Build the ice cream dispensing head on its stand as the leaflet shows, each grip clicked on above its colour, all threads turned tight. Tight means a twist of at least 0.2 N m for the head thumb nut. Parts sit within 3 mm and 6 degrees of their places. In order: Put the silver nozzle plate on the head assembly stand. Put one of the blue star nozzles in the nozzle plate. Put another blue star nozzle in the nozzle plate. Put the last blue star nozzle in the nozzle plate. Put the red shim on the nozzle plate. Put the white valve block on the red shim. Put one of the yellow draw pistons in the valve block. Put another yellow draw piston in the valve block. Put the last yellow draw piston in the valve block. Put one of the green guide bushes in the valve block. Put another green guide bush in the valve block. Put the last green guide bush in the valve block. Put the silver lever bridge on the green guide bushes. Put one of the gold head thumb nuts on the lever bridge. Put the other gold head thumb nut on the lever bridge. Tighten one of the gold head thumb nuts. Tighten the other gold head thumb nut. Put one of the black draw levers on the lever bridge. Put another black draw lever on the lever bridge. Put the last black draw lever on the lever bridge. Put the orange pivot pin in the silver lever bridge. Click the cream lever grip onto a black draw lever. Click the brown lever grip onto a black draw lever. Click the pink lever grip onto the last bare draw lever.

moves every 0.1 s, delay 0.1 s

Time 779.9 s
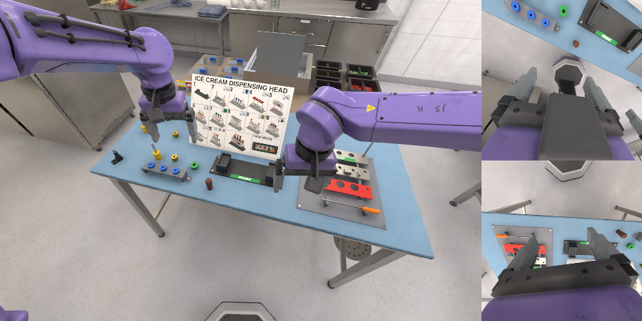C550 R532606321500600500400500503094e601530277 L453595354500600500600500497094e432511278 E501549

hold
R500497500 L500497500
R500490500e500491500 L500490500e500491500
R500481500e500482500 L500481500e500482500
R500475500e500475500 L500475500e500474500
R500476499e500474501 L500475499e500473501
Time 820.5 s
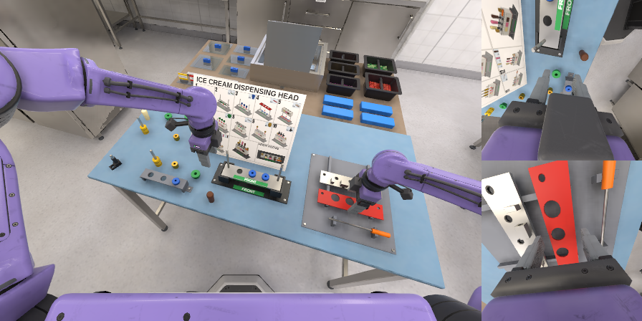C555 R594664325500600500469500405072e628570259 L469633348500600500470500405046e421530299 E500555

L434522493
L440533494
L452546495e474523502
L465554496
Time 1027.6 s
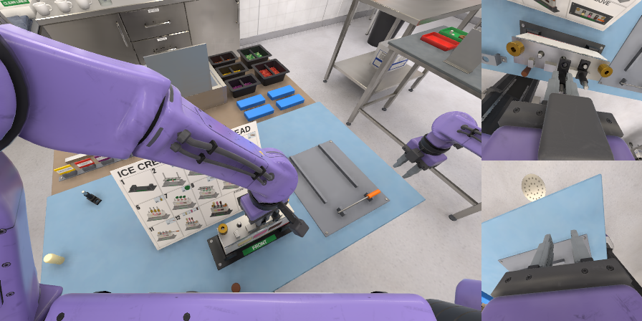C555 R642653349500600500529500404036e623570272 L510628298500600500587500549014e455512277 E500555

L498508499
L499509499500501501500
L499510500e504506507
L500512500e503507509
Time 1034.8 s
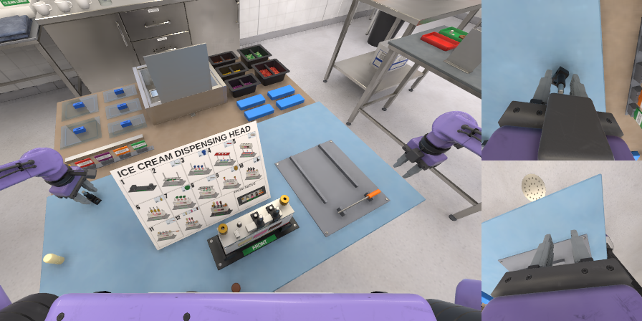C555 R642653349500600500529500404036e624570272 L360669333500600500508500600038e366567264 E500555

hold
hold
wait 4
L500487500
L500472499
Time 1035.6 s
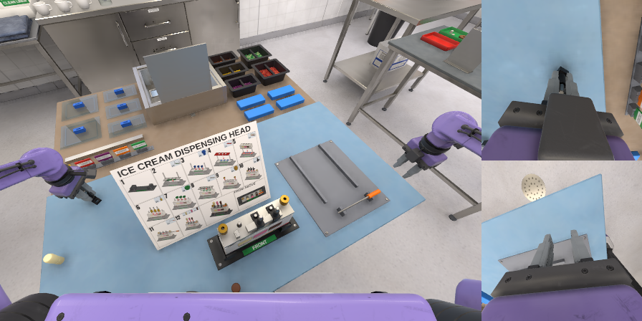C555 R642653349500600500529500404036e623570272 L360669333500600500508500600015e366567264 E500555

L501452499500501500500
L502440499500502500500
L504432499500503500500
L505430498500504500500
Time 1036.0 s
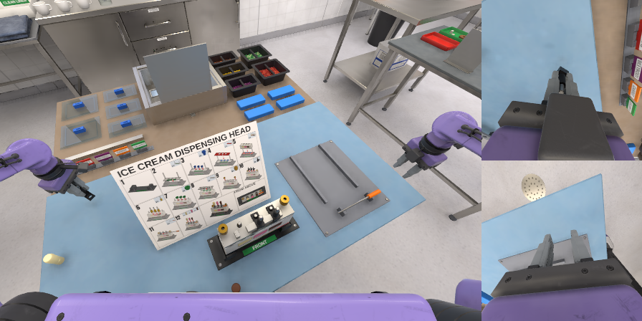C555 R642653349500600500529500404036e624570272 L360657333500600500509500600015e364568256 E500555

L507429498499505500500
L510429497499507500500
L513429497499510500500
L517430496499513500500
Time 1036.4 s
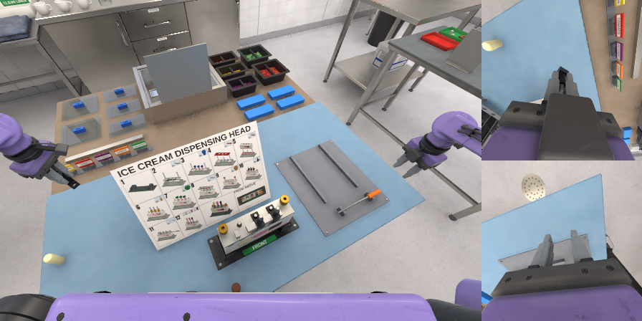C555 R642653349500600500529500404036e624570272 L362633332501600501514499599015e363573248 E500555

L522433495499517500500
L526437493499520501500
L530447493500523500500
L531457492500524500500
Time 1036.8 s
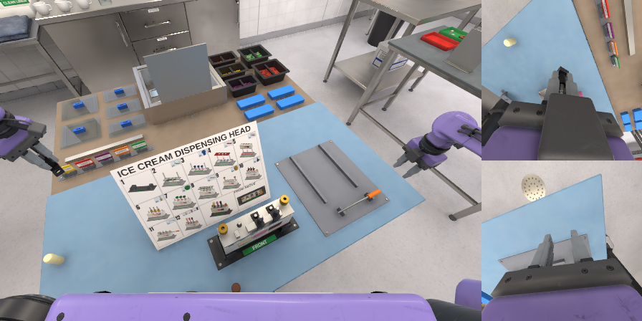C555 R642653349500600500529500404036e624570272 L369611331500600500531500595015e363571248 E500555

L532468492499525500500
L533476492499525500500
L533484493499525500500
L533490493500525500500
